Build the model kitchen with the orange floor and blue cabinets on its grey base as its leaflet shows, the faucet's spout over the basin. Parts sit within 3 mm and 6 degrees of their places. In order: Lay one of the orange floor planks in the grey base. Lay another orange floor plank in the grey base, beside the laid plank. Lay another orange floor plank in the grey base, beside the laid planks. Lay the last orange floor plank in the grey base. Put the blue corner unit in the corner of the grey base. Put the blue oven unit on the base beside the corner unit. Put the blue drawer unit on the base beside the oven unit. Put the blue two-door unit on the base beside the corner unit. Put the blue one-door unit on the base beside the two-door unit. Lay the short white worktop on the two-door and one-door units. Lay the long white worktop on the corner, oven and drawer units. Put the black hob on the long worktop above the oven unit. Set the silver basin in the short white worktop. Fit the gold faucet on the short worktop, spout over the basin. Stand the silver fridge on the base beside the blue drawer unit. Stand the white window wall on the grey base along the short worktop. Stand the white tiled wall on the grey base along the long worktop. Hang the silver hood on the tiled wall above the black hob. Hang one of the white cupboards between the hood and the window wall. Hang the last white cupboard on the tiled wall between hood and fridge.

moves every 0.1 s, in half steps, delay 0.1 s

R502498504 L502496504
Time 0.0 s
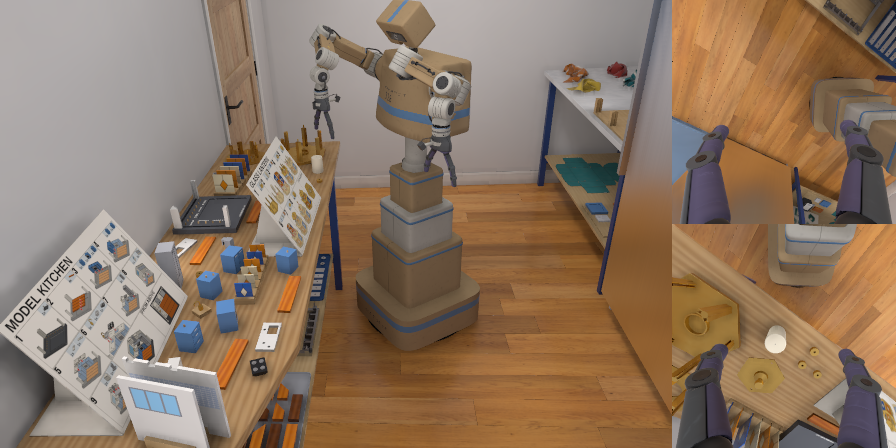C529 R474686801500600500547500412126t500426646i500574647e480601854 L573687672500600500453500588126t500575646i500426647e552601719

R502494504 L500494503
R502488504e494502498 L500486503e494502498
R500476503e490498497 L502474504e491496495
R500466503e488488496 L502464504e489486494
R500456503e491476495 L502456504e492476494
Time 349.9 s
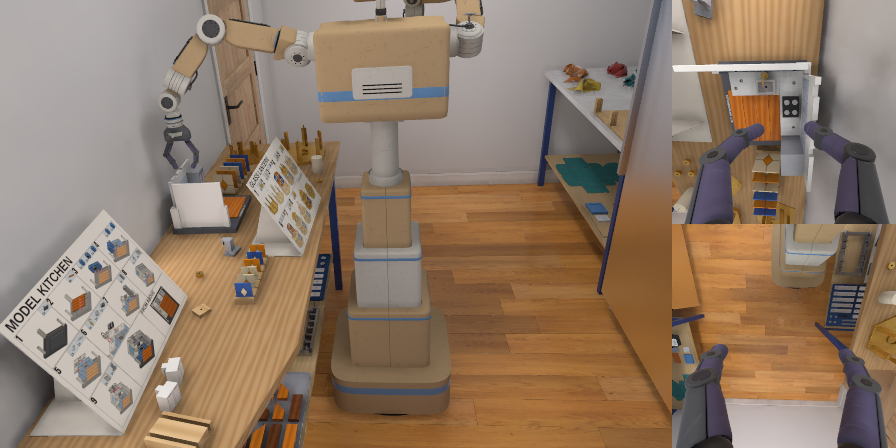C529 R571632807500600500400500510126t500426646i500574647e614555776 L351673700500600500400500505047t500532646i500469647e393564716

B496500500
B484502501
B468503502
B457504503
B455504503
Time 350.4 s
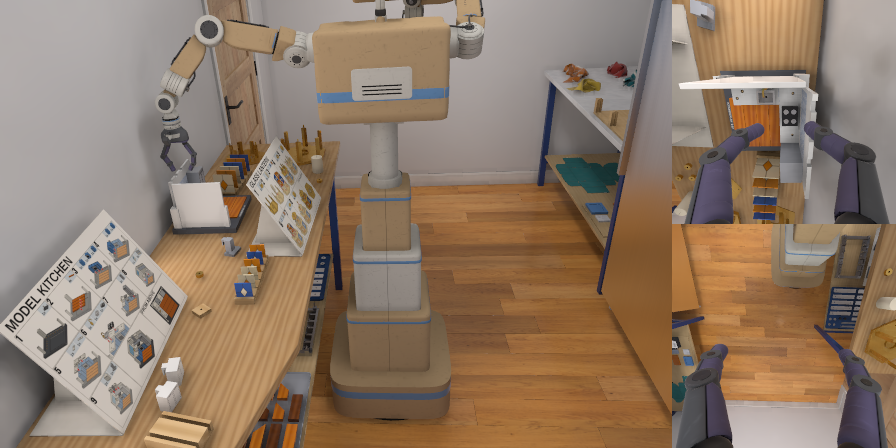C529 R569633799500600499400500510126t500426646i500574647e613555770 L350673691500600499400500505047t500532646i500469647e392564709

B460504503
B473503502
hold
hold
hold
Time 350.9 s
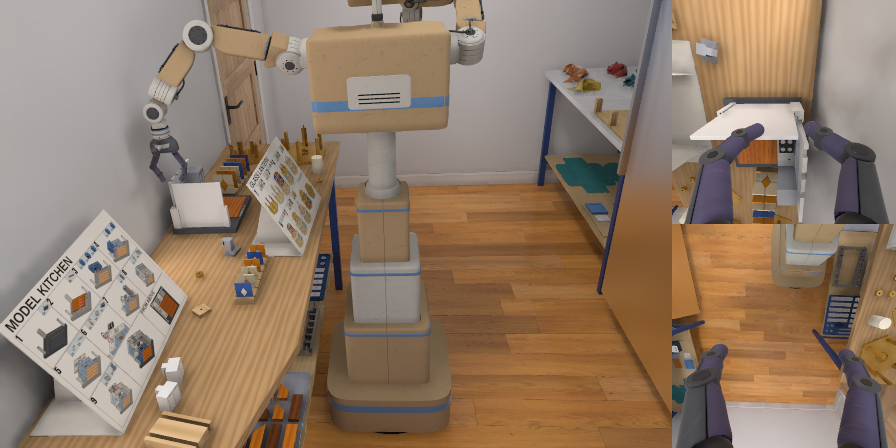C529 R565632784500600500400500509126t500426646i500574647e608555755 L347673674501600500400501504047t500532646i500469647e388563692

hold
hold
hold
hold
hold
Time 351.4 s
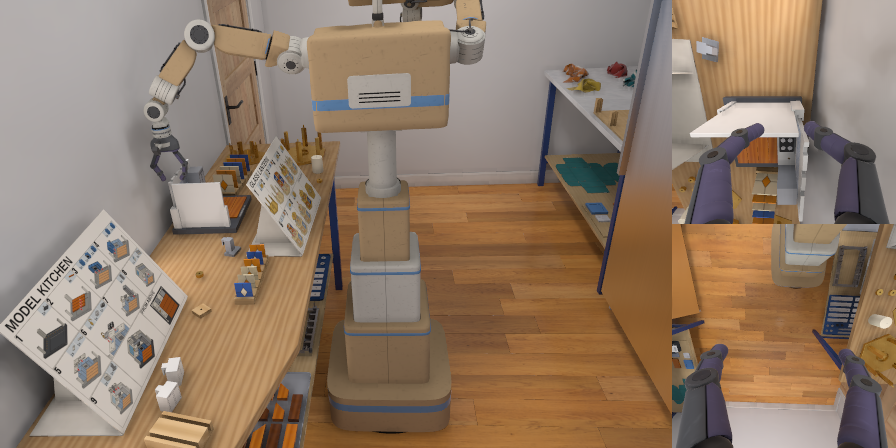C529 R565632784500600500400500509126t500426646i500574647e609555755 L347673675500600500400500504047t500532646i500469647e388564692

hold
hold
L519522495500502500500
L538546492500506500500
L546554488500508500500
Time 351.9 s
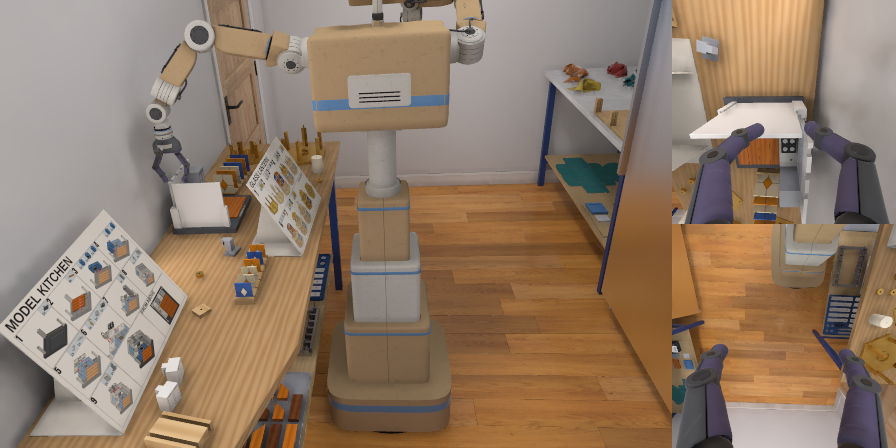C529 R566632785500600500400500509126t500426646i500574647e609555755 L349676675501600500400501505047t500532646i500469647e388564692

L544548484500510500500
L542544483500510500500
L539544483500510503500e487554536
L546546475500512503500e485586567
L559548462500512500500e490602554
